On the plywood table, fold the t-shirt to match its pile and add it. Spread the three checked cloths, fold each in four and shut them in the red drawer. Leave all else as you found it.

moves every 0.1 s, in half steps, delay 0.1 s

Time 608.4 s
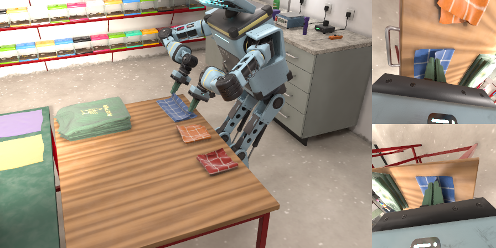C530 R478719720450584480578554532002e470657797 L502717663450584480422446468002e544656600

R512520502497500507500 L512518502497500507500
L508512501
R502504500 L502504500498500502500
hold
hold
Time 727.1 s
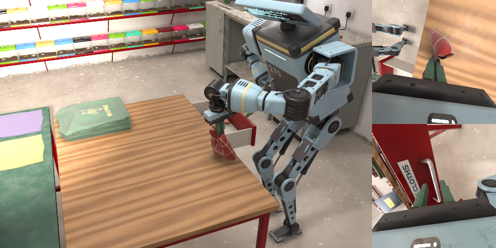C530 R585748706428564473560577522031e597675782 L533694566514599507411515456003e595640529

L503500520500492500500
L504500534500488498500
L506500546500484498500
L507500554500480498500e488498510
L509500555500478498500e488496510
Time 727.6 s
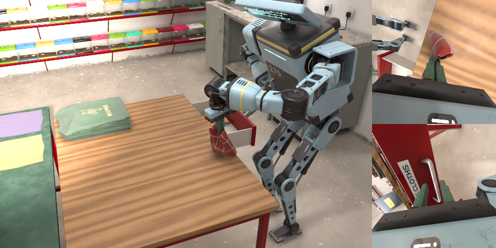C530 R585748706428564473560577522031e597675782 L534694574514599508417516447003e592640531

L509500555500480498500
L507500556502480498500
L507500556502480498500
L508500558500480498500
L507500556500478498500
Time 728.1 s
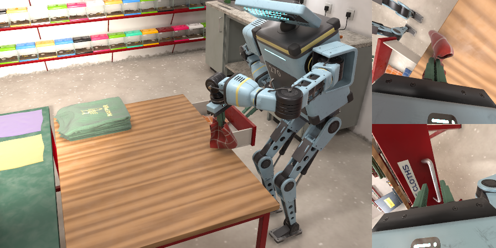C530 R585748706428564473560577522031e597675782 L536694590514598511429518432003e588641535

L507500556500478498500
L509500555500480500500
L507500556500480500500
L507500556502480498500e480498524
L507500556502480498500
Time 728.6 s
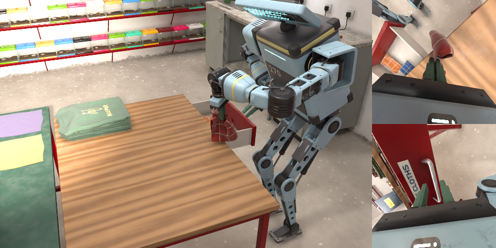C530 R585748706428564473560577522031e597675782 L539694605513598513444518419003e582642541

L507500556500478498500
L509502555500478498500
L509500555500480498500
L509500555500480498500
L507500556502480498500
